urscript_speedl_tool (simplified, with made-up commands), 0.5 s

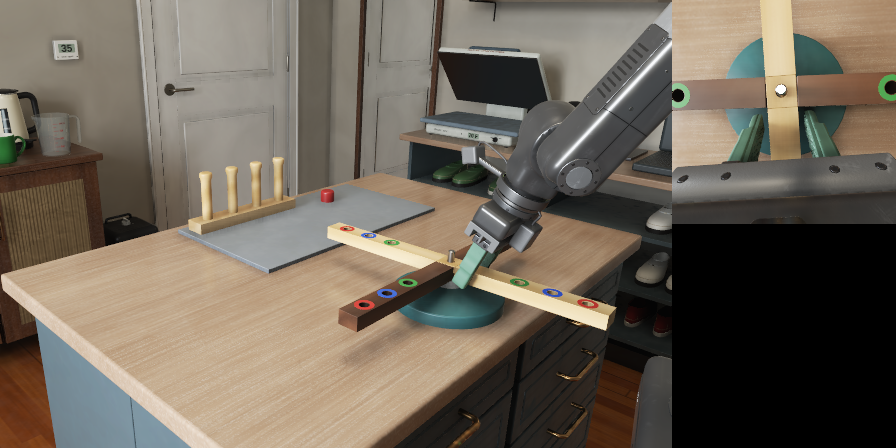R 201 338 765, -31 92 25, 64 1 77, 44. Base. Camera 397, 1 33 94, 100 -3 0

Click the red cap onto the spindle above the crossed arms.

speedl(in_tool([0.083, 0.021, -0.087, -0.03, 0.00, 0.04]), a=5)
rq_move(152)
set_base([0.000, 0.000, 0.000])
